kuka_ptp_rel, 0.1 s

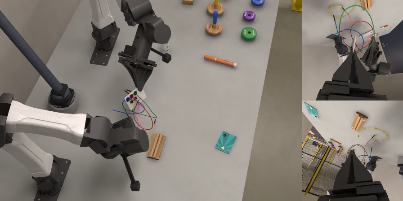R joints 10 -17 124 49 47 -100, 333 -167 134, 17 72 -67, -82 -28 -50, 1. L joints 39 -6 109 44 45 -80, 284 4 178, -15 -79 -59, 77 -47 43, 2. Camera 544 -771 1278, -16 55 -82, 97 23 -4

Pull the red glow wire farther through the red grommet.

R: PTP_REL {A1 0.00, A2 0.20, A3 1.26, A4 -1.51, A5 -1.04, A6 0.70}
R: GRIP(0.0)
L: GRIP(0.0)
